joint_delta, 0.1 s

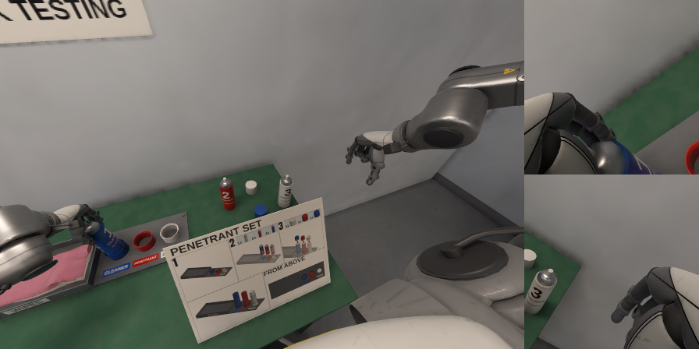R joints 34 132 -49 133 -95 30 -134, 394 -429 322, 0 0 -100, 99 -12 0, 48, tips 11 7 134, 16 95 136, 7 47 80, -11 43 71. L joints 35 73 -55 123 34 -62 68, 598 336 149, 0 0 -100, -100 1 0, 44, tips 13 -18 134, 25 -79 136, 7 -78 136, -11 -72 131. Torso joints 832. Base. Head -22 44. Camera 130 -31 685, 67 -27 -70, -37 -93 0

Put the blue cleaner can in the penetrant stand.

R500500500500500500500499t500501500r500500500 L486487495487478509502485t502467491i498521495m500512497r500500500 B500500500
